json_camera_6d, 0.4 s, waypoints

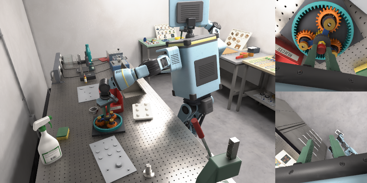R 457 -531 1993, -4 80 60, 98 15 -15, 41. L -207 140 1338, -3 84 54, -72 36 -60, 23. Base. Camera 833, -5 -89 -46
{"right": {"position": [0.457, -0.531, 1.993], "rotation": [0.208, -0.580, 0.787, 0.978, 0.152, -0.145], "gripper": 0.041}, "left": {"position": [-0.207, 0.140, 1.338], "rotation": [0.696, 0.400, -0.597, -0.718, 0.356, -0.598], "gripper": 0.023}, "base": [0.000, 0.000, 0.000]}

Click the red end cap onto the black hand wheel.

{"right": {"position": [0.457, -0.531, 1.993], "rotation": [0.217, -0.581, 0.784, 0.976, 0.156, -0.154], "gripper": 0.041}, "left": {"position": [-0.206, 0.154, 1.346], "rotation": [0.702, 0.400, -0.589, -0.712, 0.359, -0.604], "gripper": 0.013}, "base": [0.000, 0.000, 0.000]}
